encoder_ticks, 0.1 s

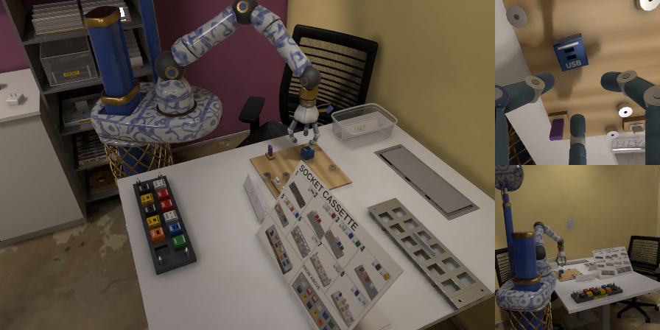R joints -24 52 -41 91 41 52 66, 572 -32 110, 0 -1 -100, -13 -99 1, 54, tips 0 -35 147, 30 18 147, -30 18 147. Torso joints 524. Base. Camera 578 -1227 962, -15 75 -64, 98 18 -2
1774,2645,1581,3088,2511,2641,2796,54,0,-35,147,30,18,147,-30,18,147,524,0,0,2048

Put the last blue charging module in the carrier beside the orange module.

1768,2677,1593,3042,2517,2645,2826,54,0,-34,147,31,18,147,-30,18,147,524,0,0,2048
